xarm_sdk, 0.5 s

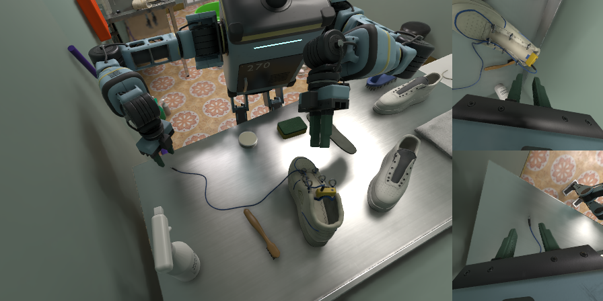R 427 -449 978, 0 -1 -100, -81 58 -1, 45. L 597 -40 1137, 73 -21 -65, 68 26 69, 22. Base. Camera 886 -278 1560, -60 4 -80, 17 98 -8
right.set_servo_cartesian([427.3, -449.4, 977.7, -179.6, -0.6, -125.5])
right.set_gripper_position(350)
left.set_servo_cartesian([597.3, -40.0, 1137.2, 133.4, 19.1, 91.6])
left.set_gripper_position(167)
base.move(0.0, 0.0, 0.0)

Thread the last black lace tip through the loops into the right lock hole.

right.set_servo_cartesian([417.5, -458.2, 947.9, -179.6, -0.1, -131.2])
left.set_servo_cartesian([556.0, -30.0, 1130.0, 136.9, -18.9, 50.1])
base.move(-0.1, -0.3, 0.0)
